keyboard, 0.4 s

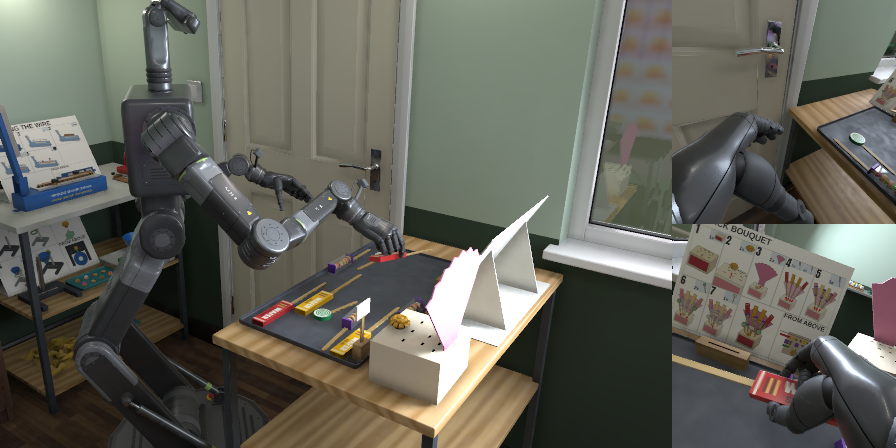R 166 663 1562, 37 91 17, 77 -20 -61, 19, tips 15 23 124, 15 71 125, 6 43 69, -10 41 61, -22 40 55. L -121 649 1943, 53 71 -47, -73 10 -67, 96, tips 15 12 123, 21 -106 124, 4 -106 125, -13 -107 122, -28 -104 102. Base. Camera 789, 1 35 94, 100 -2 0

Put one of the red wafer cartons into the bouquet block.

R> d16 r34 s38 k12 q11 j2 x15
